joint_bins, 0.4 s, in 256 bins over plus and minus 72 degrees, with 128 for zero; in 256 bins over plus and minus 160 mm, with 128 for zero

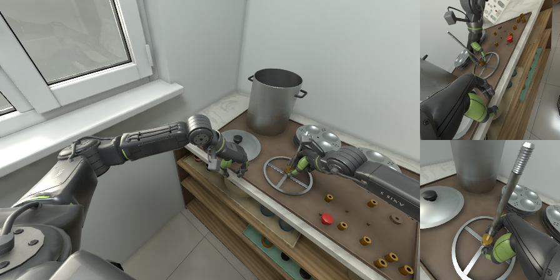R joints 74 34 -89 84 -122 48 -106, 593 -82 910, -7 41 -91, 99 -8 -12, 31, tips 14 24 124, 24 70 125, 6 70 125, -10 40 63, -22 40 56. L joints 56 46 -62 110 68 -63 2, 463 106 947, 0 0 -100, -57 82 0, 24, tips 15 -27 124, 24 -66 125, 6 -66 125, -10 -40 66, -21 -39 60. Torso joints 463. Base. Camera 100 33 1438, 67 29 -68, 40 -92 0

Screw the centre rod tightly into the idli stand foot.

127 123 134 103 185 126 37 56 129 132 128 128 125 128 128 123 128 128 128 130 128 127 129 128 128 128 128 128 128 128 65 128 128 128 128 128 128 128 128 128 128 128 128 128 128 128 128 128 128 128
